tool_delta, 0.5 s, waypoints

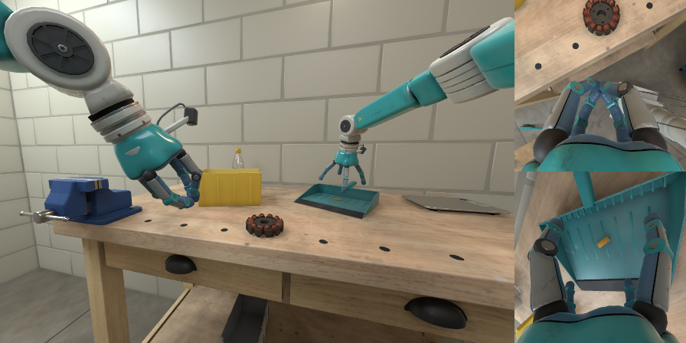R 330 112 664, 4 93 36, -29 35 -89, 124, tips 0 -68 124, 76 0 122, 0 69 124, -76 0 122. L -116 79 286, 39 82 42, 91 -41 -5, 1, tips 0 7 122, 8 0 123, 0 -7 122, -9 0 121. Camera 202, 0 12 99, 100 0 0

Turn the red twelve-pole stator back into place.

R486518495497500497497t500501499i486500502m500498499r513500501 L500500500500500500523t500517506i515500505m500483506r483500506
